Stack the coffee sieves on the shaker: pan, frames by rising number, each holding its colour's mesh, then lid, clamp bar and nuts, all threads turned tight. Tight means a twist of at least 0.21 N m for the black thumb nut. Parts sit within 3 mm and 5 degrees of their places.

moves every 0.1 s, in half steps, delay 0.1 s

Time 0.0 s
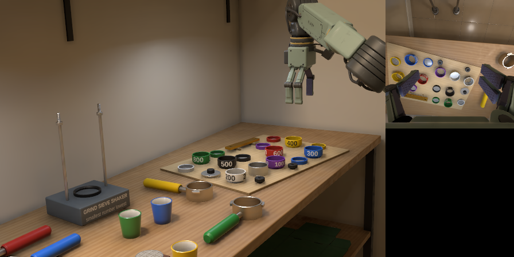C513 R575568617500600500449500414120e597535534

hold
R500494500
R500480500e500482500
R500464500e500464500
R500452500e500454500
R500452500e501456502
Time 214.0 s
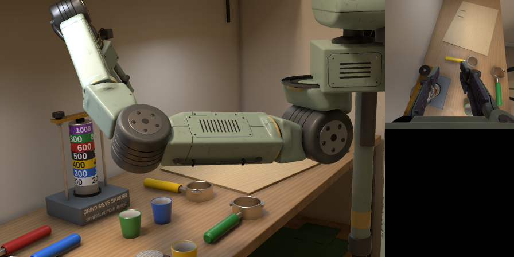C513 R456551574525579556591500458049e477556477

R575516466497500499500
R562516472497500499500
R545510482497502499500
R529506490
R513504495
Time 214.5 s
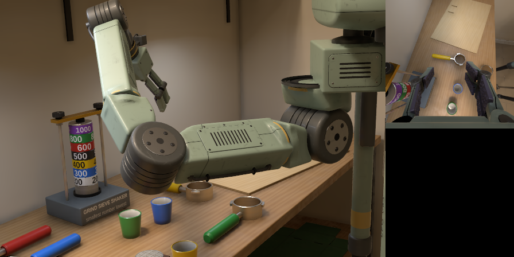C513 R474554566524580554591500459069e482561465

R503502498
hold
hold
hold
hold
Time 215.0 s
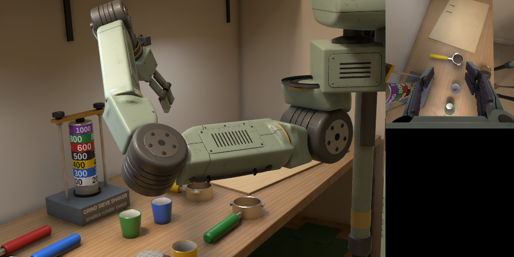C513 R476555565525580554591500458069e483561464

hold
hold
hold
hold
hold
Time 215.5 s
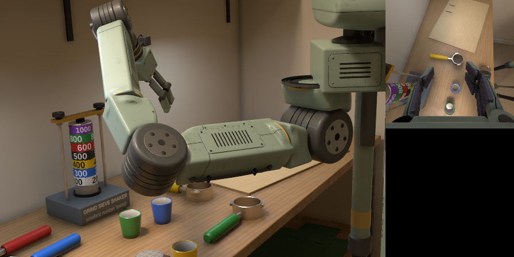C513 R476555565525580554591500458069e483561464

hold
hold
hold
hold
hold
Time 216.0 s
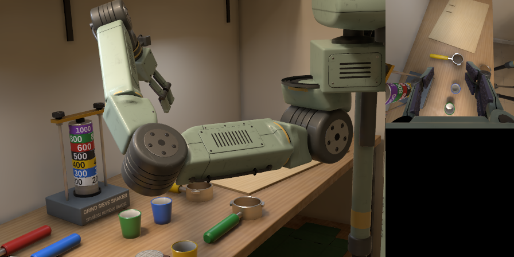C513 R476555565525580554591500458069e483561464

done
